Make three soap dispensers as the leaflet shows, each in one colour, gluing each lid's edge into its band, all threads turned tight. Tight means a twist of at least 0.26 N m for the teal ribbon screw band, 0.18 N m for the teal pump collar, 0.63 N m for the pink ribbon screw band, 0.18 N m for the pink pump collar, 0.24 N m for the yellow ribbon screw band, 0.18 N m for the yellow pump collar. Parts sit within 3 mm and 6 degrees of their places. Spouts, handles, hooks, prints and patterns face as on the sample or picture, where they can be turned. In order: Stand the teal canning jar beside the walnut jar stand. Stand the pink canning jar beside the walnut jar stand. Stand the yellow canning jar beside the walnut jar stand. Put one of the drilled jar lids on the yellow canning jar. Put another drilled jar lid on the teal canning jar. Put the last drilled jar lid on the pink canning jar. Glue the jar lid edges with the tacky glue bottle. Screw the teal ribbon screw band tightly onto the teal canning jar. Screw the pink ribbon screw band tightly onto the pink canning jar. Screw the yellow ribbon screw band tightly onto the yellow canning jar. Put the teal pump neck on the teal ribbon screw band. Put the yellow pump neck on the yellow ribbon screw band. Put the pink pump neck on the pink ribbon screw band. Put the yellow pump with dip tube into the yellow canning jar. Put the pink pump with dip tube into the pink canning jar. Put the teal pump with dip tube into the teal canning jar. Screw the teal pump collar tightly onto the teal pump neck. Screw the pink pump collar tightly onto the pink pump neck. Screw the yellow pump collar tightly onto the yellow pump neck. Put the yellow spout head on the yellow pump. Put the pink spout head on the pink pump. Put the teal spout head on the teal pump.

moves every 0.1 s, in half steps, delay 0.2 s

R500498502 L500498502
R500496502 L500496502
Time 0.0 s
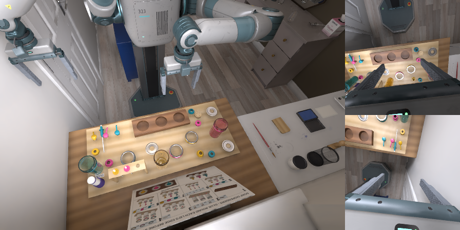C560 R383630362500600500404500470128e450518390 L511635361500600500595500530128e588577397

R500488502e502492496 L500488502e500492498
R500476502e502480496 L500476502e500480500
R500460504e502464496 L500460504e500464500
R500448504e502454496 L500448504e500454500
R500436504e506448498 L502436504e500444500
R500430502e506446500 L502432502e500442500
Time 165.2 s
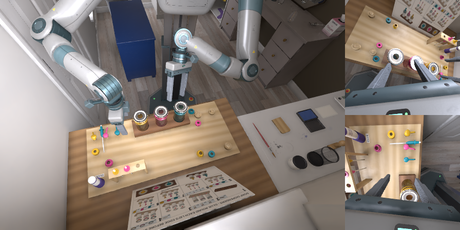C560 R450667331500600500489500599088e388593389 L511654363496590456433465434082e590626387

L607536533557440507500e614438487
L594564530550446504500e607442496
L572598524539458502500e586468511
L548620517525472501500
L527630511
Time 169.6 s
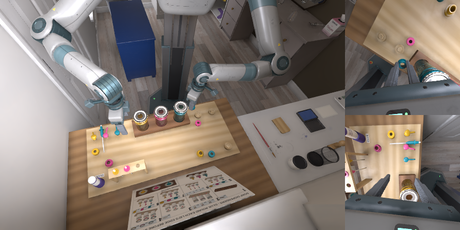C560 R450666331500600500489500599088e388593389 L534682369500600500444500417025e618615387

L474386485502608500500
L457414472502604500500
L438446458502600500500
L429474451500590500500
L431492453500578502500
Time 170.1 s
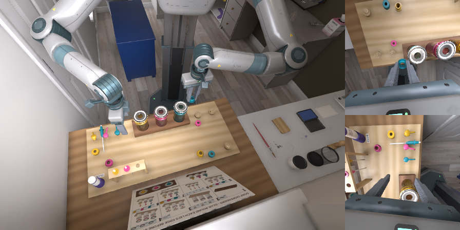C560 R450666331500600500489500599088e388593389 L529659365500600500402500478025e614596372

L448506466498556502500
L469516478498534502500
L486518491498516500500
hold
hold
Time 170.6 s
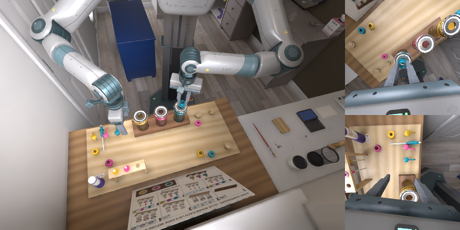C560 R450667331500600500489500599088e388593389 L517659357500600501402500522025e602590365

hold
hold
hold
L503502505
L503506505
L501510506
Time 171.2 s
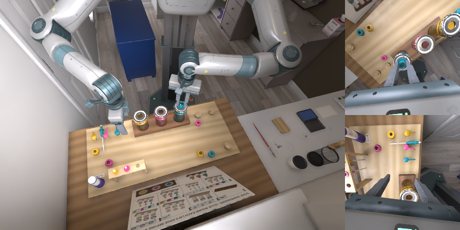C560 R450666331500600500489500599088e388593389 L517660357500600500403500523025e601590365

L501516504
L501520504
L502524502
L502526502
L502528502
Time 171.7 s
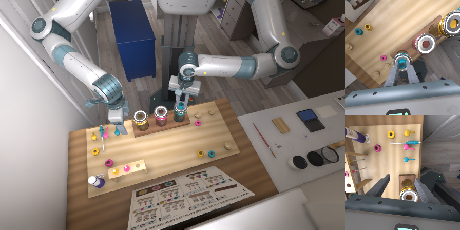C560 R450666331500600500489500599088e388593389 L517663358501600500403500523025e601592365

L502530502
L502536502
L502538502
L502534502
L502528502
